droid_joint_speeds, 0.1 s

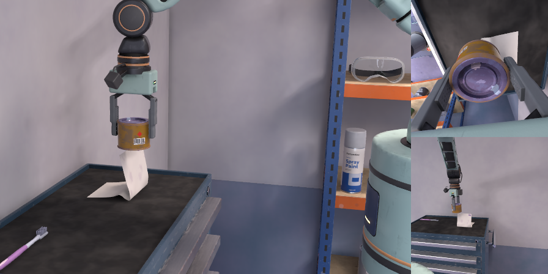R joints 3 44 13 87 -12 50 -76, 646 61 148, 0 0 -100, 100 0 0, 67. Torso joints 320. Camera 271 1157 413, 19 -95 -23, -98 -21 2

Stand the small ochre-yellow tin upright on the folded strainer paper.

[0.14, 0.10, -0.01, -0.08, -0.01, -0.02, -0.15, 0.28, 0.000]
